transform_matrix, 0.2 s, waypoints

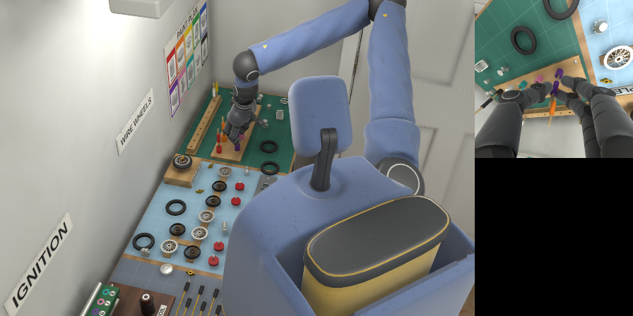R 723 -181 85, 32 -10 -94, -29 94 -20, 8, tips 0 -13 177, 15 22 178, -15 13 177. Base. Camera -551 519 1249, 66 -36 -66, -47 -88 1
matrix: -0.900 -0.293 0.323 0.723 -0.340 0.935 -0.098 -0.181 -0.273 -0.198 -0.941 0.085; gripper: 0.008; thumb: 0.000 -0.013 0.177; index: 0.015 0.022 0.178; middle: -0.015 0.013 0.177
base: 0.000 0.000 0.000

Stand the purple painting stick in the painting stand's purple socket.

matrix: -0.900 -0.293 0.323 0.722 -0.340 0.935 -0.098 -0.181 -0.274 -0.198 -0.941 0.084; gripper: 0.000; thumb: 0.000 -0.011 0.176; middle: -0.015 0.008 0.175
